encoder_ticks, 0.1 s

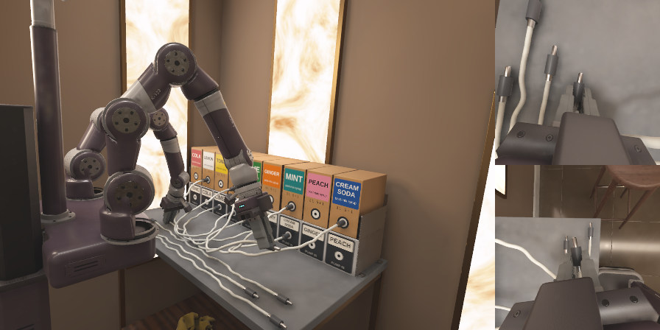R joints 23 -2 28 123 -57 25 106, 327 -384 177, 10 -42 -90, -98 -22 -1, 16. L joints 0 29 43 91 -56 30 143, 409 283 17, -2 42 -91, 100 2 -1, 16. Torso joints 668. Base. Camera -192 -848 488, 68 72 -16, 73 -68 5
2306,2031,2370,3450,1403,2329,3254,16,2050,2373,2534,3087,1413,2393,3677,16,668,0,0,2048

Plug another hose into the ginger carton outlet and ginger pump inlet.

2308,2026,2367,3456,1407,2328,3249,0,2049,2363,2536,3096,1411,2392,3674,0,668,0,0,2048
